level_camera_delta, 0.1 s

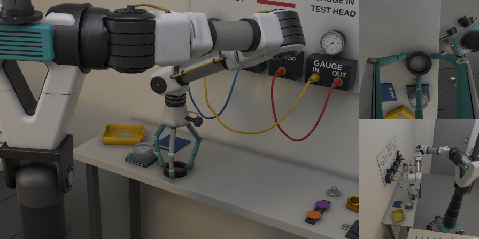R -10 826 1545, 0 100 0, -93 0 -37, 79, tips 0 -46 199, 39 23 199, -40 23 199. Base. Camera 841, 0 40 92, 100 0 0

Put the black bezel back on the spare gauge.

R500500500500500500484t500505500i493496500m507496500 B500500500
